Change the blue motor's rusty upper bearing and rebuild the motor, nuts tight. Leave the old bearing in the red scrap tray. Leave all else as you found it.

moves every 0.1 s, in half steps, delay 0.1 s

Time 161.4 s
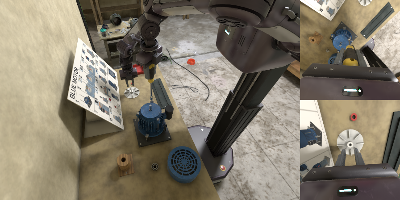C548 R459687449501600500597499524026e510569476 L496614387500600503571497570033e539520327

L485498478501612501500e509474525
L484498476501612501500
L482496475500612500500
L481496476499612501500
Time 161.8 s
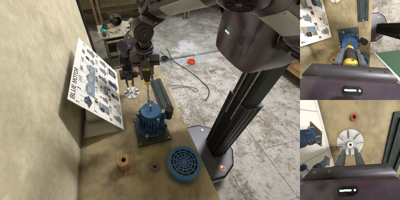C548 R459687449501600500597499524026e510569476 L492614382503600502600497493033e542514331

L481498474500610503500e510478537
L481498474501610501500e509482534
L481498474500612500500e499500518
L482498475500612500500e487518502
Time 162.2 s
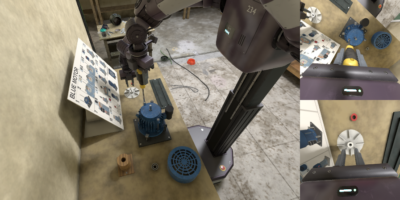C548 R459687449501600500597499524026e510569476 L487614377504600499561497421033e545509338

L482498475500610500500e483526489
L484498476500610500500e486524489
L487498479500612500500e485526486
L490498482500612500500e490520490
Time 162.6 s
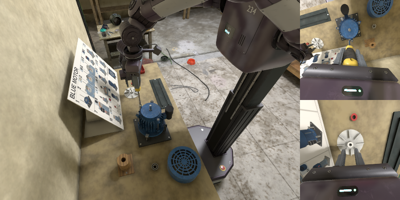C548 R459687449501600500597499524026e510569476 L482614373502600497492497400033e542512336

L491498483500612500500e494510495
L494498489500612500500e497506497
L497498492500612500500e498506496
L501498493500612500500e498506493
